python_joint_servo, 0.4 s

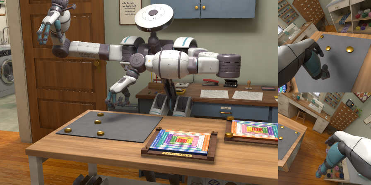R joints 130 70 -51 110 -96 103 -144, 631 -406 1258, 0 0 -100, 100 0 0, 119, tips 21 -14 152, 30 130 154, 6 130 155. L joints 125 46 -89 123 60 -70 61, 678 45 930, 0 -2 -100, -93 37 0, 23, tips 24 -28 133, 25 -88 135, 9 -54 92. Torso joints 333. Base. Camera 2043 883 1383, -86 -45 -23, -46 89 -1
right.servo_j([2.272, 1.220, -0.890, 1.916, -1.676, 1.793, -2.516])
right.gripper.move(0.119)
right.move_thumb(0.021, -0.014, 0.152)
right.move_index(0.030, 0.130, 0.154)
right.move_middle(0.006, 0.130, 0.155)
left.servo_j([2.175, 0.811, -1.558, 2.154, 1.048, -1.220, 1.070])
left.gripper.move(0.023)
left.move_thumb(0.024, -0.028, 0.133)
left.move_index(0.025, -0.088, 0.135)
left.move_middle(0.009, -0.054, 0.092)
torso.move(0.333)
base.move(0.000, 0.000, 0.000)

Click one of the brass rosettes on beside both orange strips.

right.servo_j([2.275, 1.219, -0.889, 1.915, -1.675, 1.795, -2.517])
left.servo_j([2.160, 0.635, -1.575, 2.121, 1.012, -1.208, 1.064])
left.move_thumb(0.024, -0.028, 0.134)
left.move_index(0.025, -0.089, 0.135)
left.move_middle(0.009, -0.054, 0.093)
torso.move(0.332)
